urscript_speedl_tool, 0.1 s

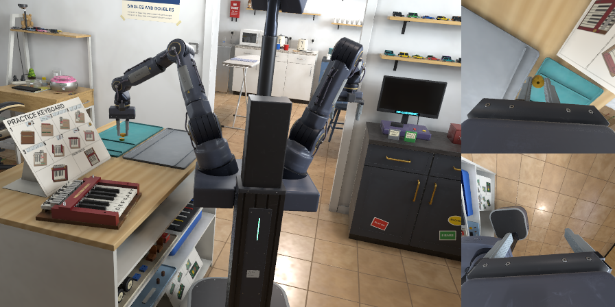R 549 436 1720, 0 100 0, 100 0 5, 110. L -448 585 1711, 0 100 1, -99 0 -16, 24. Base. Camera 1544, 3 35 93, 100 -8 0

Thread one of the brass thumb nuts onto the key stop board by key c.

speedl(in_tool([0.004, 0.000, 0.001, 0.00, 0.00, 0.00]), a=5) # right
rq_move(0) # right
speedl(in_tool([0.251, 0.065, -0.001, 0.01, -0.03, -0.31]), a=5) # left
rq_move(254) # left
set_base([0.000, 0.000, 0.00])
